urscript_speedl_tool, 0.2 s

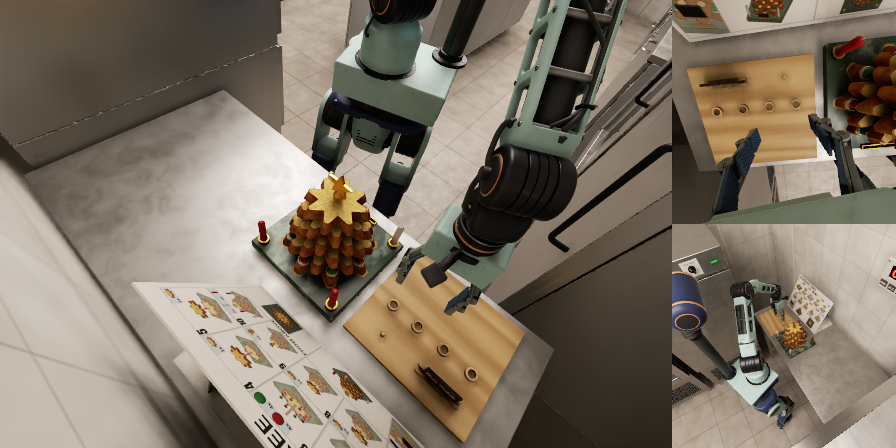R 217 500 213, 0 100 0, -83 0 56, 84. Base. Camera 608, 9 82 56, 99 -11 0

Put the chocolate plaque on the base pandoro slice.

speedl(in_tool([0.158, -0.162, 0.046, -0.05, -0.02, 0.35]), a=5)
rq_move(99)
set_base([0.000, 0.000, 0.00])
